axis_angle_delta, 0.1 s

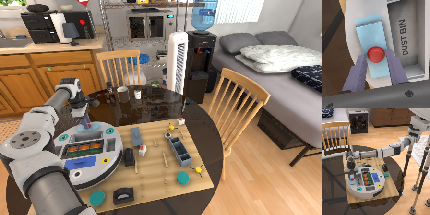R 914 114 113, -1 0 -100, -98 18 1, 32. Base. Camera 251 -32 655, 73 -30 -61, -37 -93 0

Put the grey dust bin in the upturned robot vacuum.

position: -1.0 -1.4 2.4; rotation: -0.03 -0.04 1.00 0.2
base: 0.0 0.0 0.0
